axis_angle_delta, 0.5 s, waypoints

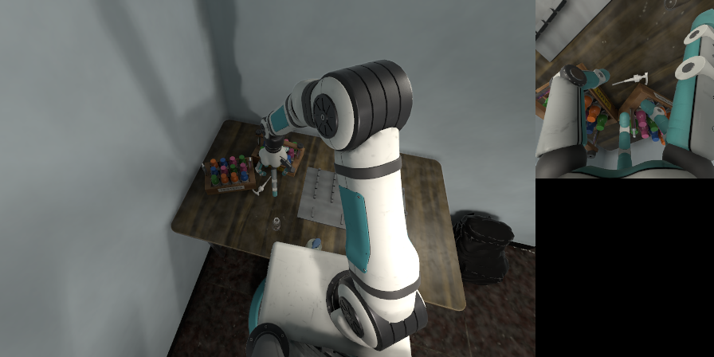R 495 281 175, 0 0 -100, 5 100 0, 65, tips 0 -48 147, 111 -36 131, 21 29 147, -23 31 147, -113 -37 129. Base. Camera 9 202 923, 51 10 -86, 20 -98 0

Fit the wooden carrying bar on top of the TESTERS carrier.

position: -1.5 -10.2 -2.0; rotation: 0.01 0.00 -1.00 21.3; gripper: 3.4; thumb: 0.0 2.2 0.0; index: 0.2 -0.1 -0.2; middle: -0.7 -0.9 -0.1; ring: 0.9 -1.2 0.0; little: 0.1 0.1 0.0
base: 0.0 0.0 0.0
